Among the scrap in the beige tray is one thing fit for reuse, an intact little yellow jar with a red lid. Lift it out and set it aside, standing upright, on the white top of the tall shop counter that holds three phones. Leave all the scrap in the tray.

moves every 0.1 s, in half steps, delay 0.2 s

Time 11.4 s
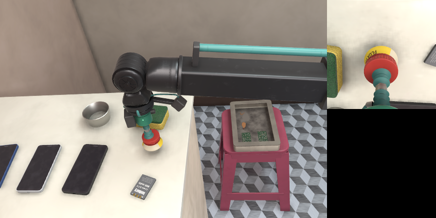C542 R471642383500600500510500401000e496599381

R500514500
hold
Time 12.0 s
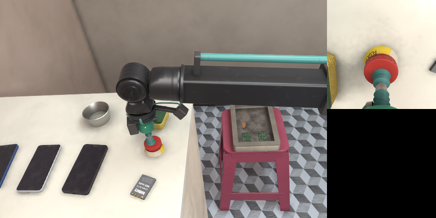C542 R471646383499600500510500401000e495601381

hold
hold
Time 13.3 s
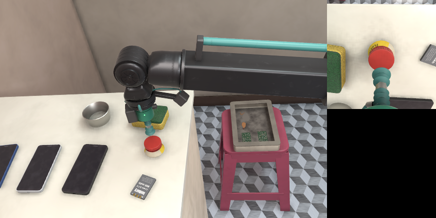C542 R473631383500600500510500401040e499586381

R527460498
R521470497
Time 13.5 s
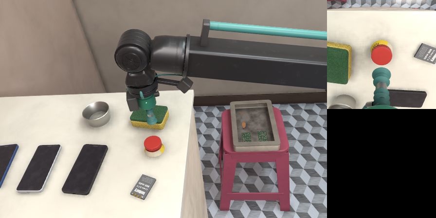C542 R477623383500600500510500401040e502580381

R512484498
hold
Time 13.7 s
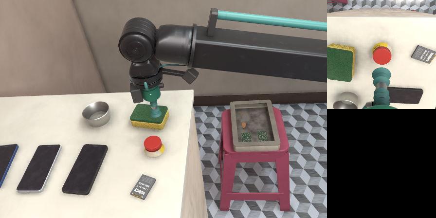C542 R480619383500600500510500401040e505577381

hold
hold
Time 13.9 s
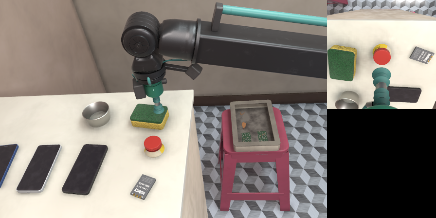C542 R481618382500600500510500401040e505576381

hold
hold
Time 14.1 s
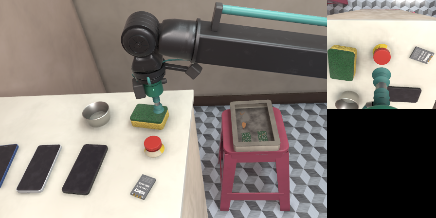C542 R481618383500600500510500401040e505576381

hold
hold
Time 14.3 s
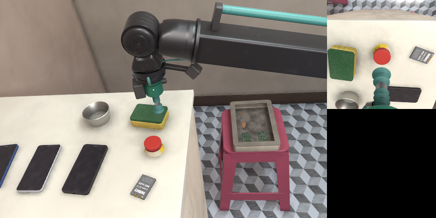C542 R481618383500600500510500401040e505576381

hold
hold
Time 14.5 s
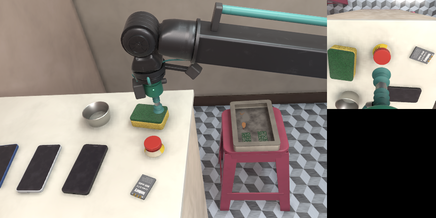C542 R481618383500600500510500401040e505576381

hold
hold
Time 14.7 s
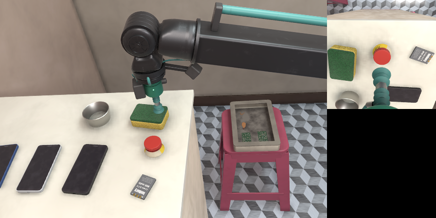C542 R481618383500600500510500401040e505576381

done
